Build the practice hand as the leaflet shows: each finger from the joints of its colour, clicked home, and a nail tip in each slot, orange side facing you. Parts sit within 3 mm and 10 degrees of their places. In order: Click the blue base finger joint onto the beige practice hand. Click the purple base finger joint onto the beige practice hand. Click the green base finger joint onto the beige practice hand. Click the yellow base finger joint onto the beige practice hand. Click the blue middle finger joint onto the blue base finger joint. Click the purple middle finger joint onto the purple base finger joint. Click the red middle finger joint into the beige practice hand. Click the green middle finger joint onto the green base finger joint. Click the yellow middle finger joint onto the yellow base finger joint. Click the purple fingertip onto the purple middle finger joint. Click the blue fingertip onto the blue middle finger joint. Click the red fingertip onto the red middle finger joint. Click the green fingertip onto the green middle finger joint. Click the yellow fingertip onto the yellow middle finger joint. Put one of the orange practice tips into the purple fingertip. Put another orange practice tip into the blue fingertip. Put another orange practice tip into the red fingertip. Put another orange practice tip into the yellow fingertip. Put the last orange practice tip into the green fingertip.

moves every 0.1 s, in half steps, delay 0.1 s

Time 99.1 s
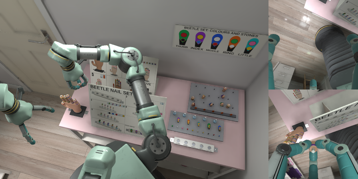C560 R412707376501600500540499408011t500487646i511507646m488507646e478669379 L379688321500600500578500563142t500582647i571459647m429459647e348645261

R430562491500520502500
R448586494500514502500
R461602494500508502500
R475598496
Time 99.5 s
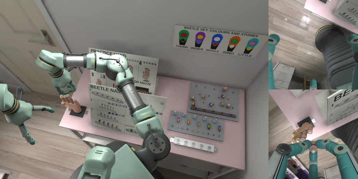C560 R398717374501600499528499404011t500487646i511507646m488507646e465676375 L379688321500600500578500563142t500582647i571459647m429459647e348645260

R489578496
R500544498
hold
hold
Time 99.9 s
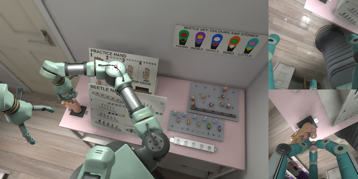C560 R394732374500600499527499404011t500487646i511507646m488507646e463686375 L379688321500600500578500563142t500582647i571459647m429459647e348645260

R502498498
hold
hold
hold
